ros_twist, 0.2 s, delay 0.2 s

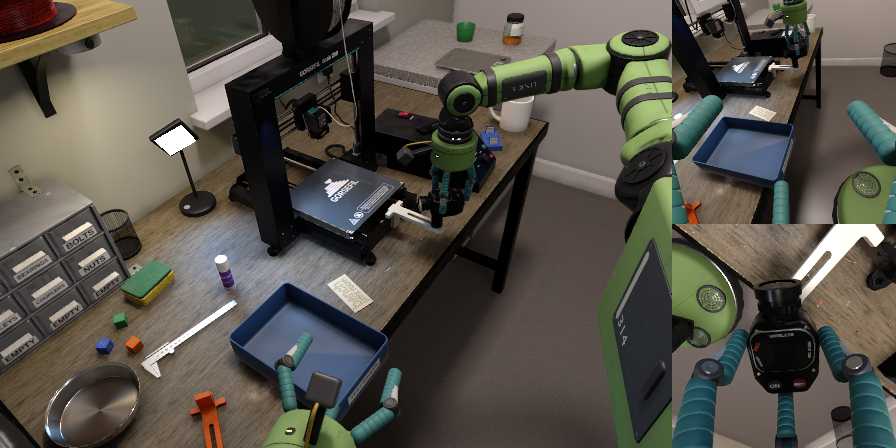R 342 -453 894, 0 0 -100, 77 -64 0, 63. L 415 71 1045, -4 -97 -24, -95 -3 30, 102. Camera 316 343 1511, 25 -71 -65, -96 -27 -7

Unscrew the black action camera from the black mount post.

right_twist: {linear: {x: 0.026, y: -0.006, z: 0.001}, angular: {x: 0.01, y: -0.01, z: 1.53}}
right_gripper: {position: 0.058}
left_twist: {linear: {x: 0.000, y: 0.000, z: 0.000}, angular: {x: 0.00, y: 0.00, z: 0.00}}
left_gripper: {position: 0.102}
